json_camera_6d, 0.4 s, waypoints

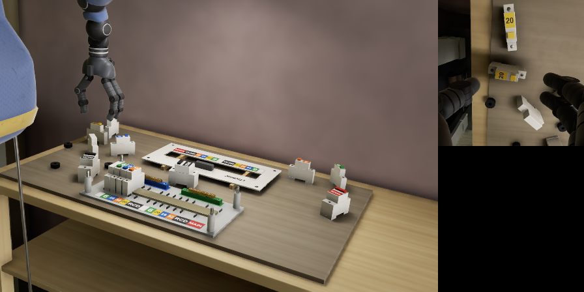R -392 -116 1654, -8 94 33, 91 20 -36, 90, tips 0 -57 177, 15 56 178, -15 55 178. Base. Camera 598, 8 -94 -33
{"arm": {"position": [-0.392, -0.116, 1.654], "rotation": [0.404, -0.268, 0.874, 0.911, 0.200, -0.360], "gripper": 0.090, "thumb": [0.000, -0.057, 0.177], "index": [0.015, 0.056, 0.178], "middle": [-0.015, 0.055, 0.178]}, "base": [0.000, 0.000, 0.000]}

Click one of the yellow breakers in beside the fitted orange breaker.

{"arm": {"position": [-0.399, -0.111, 1.671], "rotation": [0.352, -0.290, 0.890, 0.933, 0.186, -0.309], "gripper": 0.090, "thumb": [0.000, -0.057, 0.177], "index": [0.015, 0.056, 0.178], "middle": [-0.015, 0.055, 0.178]}, "base": [0.000, 0.000, 0.000]}
